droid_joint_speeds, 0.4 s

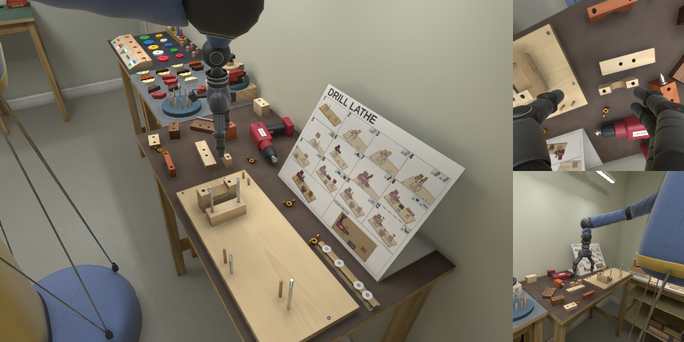R joints 83 45 -107 111 -71 -12 93, 651 -245 130, -1 0 -100, 48 88 0, 119, tips 0 -72 177, 15 70 179, -15 70 179. Torso joints 937. Base. Camera 244 -1098 749, 41 66 -63, 85 -53 0

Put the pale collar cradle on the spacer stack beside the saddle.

[-0.02, -0.21, -0.02, -0.17, 0.03, 0.01, -0.59, 0.21, 0.000, 0.000, 0.000, 0.000, 0.000, 0.000, 0.000, 0.000, 0.000, 0.001, 0.000, 0.000, 0.000]
